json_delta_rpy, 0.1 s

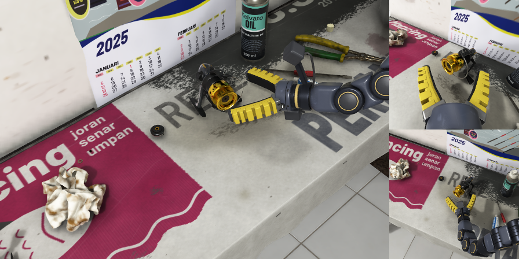R 518 131 72, 69 -69 -22, -70 -72 3, 73. Camera 785 619 564, -23 -66 -72, -92 39 -6

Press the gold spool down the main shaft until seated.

{"arm": {"position": {"x": 3.4, "y": -3.3, "z": -1.0}, "rotation": {"roll": -1.4, "pitch": 0.8, "yaw": 0.1}, "grip": 0.82}}
